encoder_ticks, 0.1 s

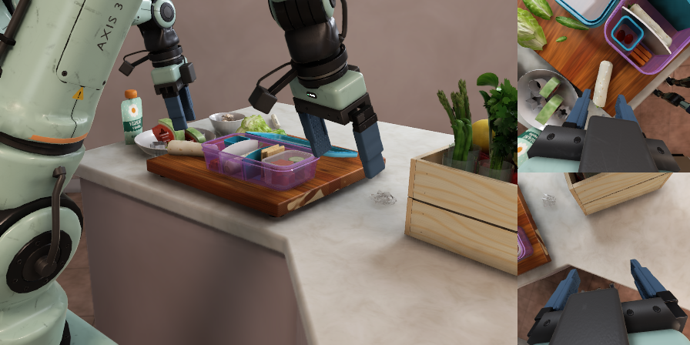R joints -9 10 -1 110 -40 42 41, 431 -207 190, 37 -7 -93, -21 -98 -1, 94. L joints 13 49 7 44 -16 70 -67, 582 313 118, 18 -12 -98, -84 -53 -9, 47. Torso joints 334. Camera -221 -660 443, 69 65 -33, 69 -73 0
1948,2157,2039,3305,1595,2528,2520,94,2200,2609,2131,2552,1862,2845,1282,47,334

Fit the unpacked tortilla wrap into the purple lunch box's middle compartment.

1971,2104,2023,3345,1604,2523,2499,94,2206,2637,2137,2508,1863,2855,1251,47,334
